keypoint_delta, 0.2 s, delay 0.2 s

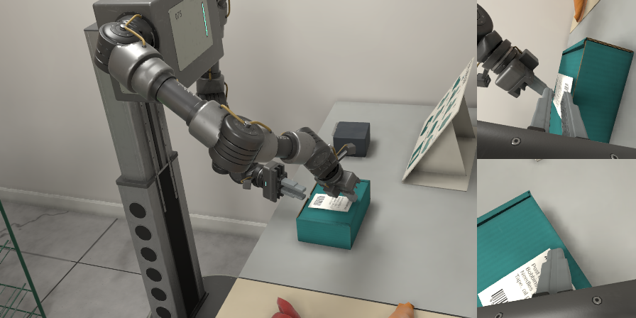R 207 936 1360, 46 83 31, 70 -13 -71, 0. L 66 927 1394, 77 10 -63, -9 99 4, 14. Base. Camera 1031, -6 49 87, 99 12 0

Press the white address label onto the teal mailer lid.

R485494465497501503503500497 L463473547496544502505457499 B500500500
